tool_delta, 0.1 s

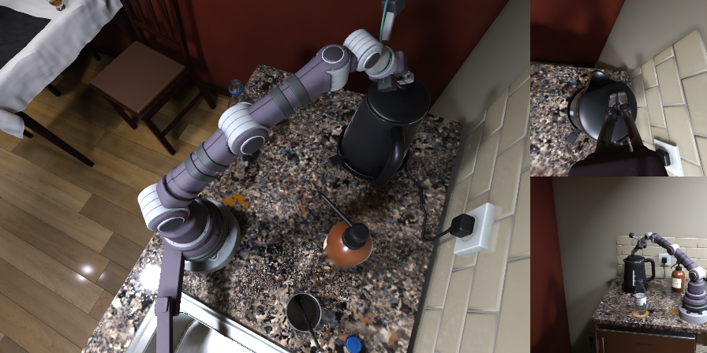R 222 421 376, 62 70 36, 79 -56 -25, 0. Camera 681, -8 91 40, 100 9 0

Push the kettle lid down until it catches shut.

R492490513502499500500
